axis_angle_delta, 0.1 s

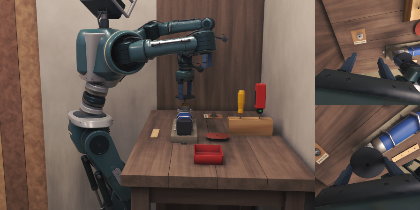R 381 -113 154, 0 1 -100, -79 -61 -1, 88. L 569 -7 283, 0 0 -100, -78 -62 0, 62. Base. Camera -495 -1704 448, 41 89 -18, 91 -42 0

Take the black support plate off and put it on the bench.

right position: 0.0 0.0 1.4; rotation: -0.89 -0.32 0.31 0.1; gripper: 8.0
left position: 0.0 0.0 0.0
base: 0.0 0.0 0.0
